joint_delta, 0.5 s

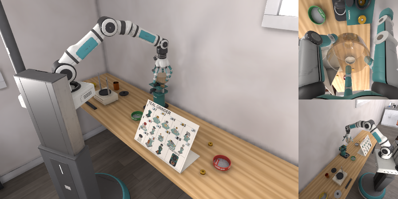R joints 37 48 71 0 61 53, 590 -398 336, 0 0 -100, 0 -100 0, 88, tips 0 -51 146, 97 -32 142, 31 42 146, -30 42 147, -89 -29 145. Torso joints 877. Base. Camera -746 -884 983, 79 35 -51, 39 -92 -4

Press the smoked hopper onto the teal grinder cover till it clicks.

R500499501501500499486t500524494i502499498m487481495r512482496l500500500 B527559501
